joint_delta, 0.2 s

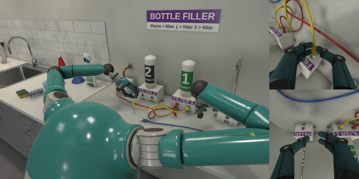R joints 82 98 -48 137 66 -75 -22, 490 -300 136, 69 -6 -72, 2 100 -6, 23, tips 0 -21 146, 12 20 147, -12 20 147. L joints 87 82 -64 112 105 -49 -27, 520 156 68, 29 -57 -77, -15 77 -62, 7, tips 0 13 145, 12 -11 146, -12 -13 146. Torso joints 441. Base. Camera -294 -436 628, 72 52 -46, 56 -83 -6

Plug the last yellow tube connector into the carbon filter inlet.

Rt500500499i500501500m500500500 L461459528427584489314493t500466478i500526485m500528485 B500500500
